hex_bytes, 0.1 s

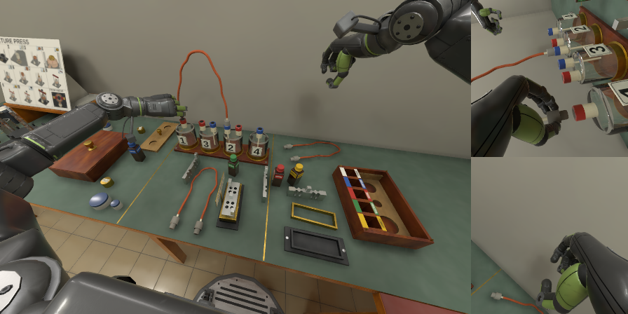R 257 162 475, -2 95 32, -5 -32 94, 17, tips 17 24 106, 17 70 108, 7 44 74, -10 40 66, -21 39 59. L -225 320 580, 26 48 84, -97 16 21, 16, tips 15 -30 124, 24 -59 125, 6 -63 125, -10 -43 56, -22 -41 51. Base. Head 13 45. Camera 509, 0 71 71, 100 0 0

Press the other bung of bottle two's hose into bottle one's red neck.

70D7DF8A784D80A800D11800800800800800800800800800800800800800800800800800800800800800FBA800800800800800800800800800800800800800800800800800800800800
